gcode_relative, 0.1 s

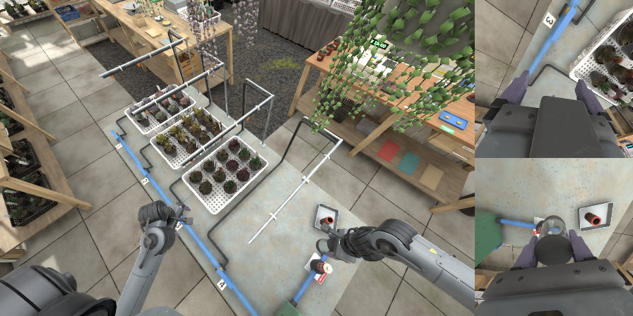R 387 -302 259, 1 0 -100, 100 -3 1, 58. L 234 289 250, 9 -8 -99, 99 5 9, 94. Base. Camera 220 26 1002, 45 19 -87, 40 -92 0

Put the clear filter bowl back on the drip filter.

T1 G91 G1 X-16.9 Y-13.9 Z-1.1 A-0.2 B-0.1 C1.9 S48.4
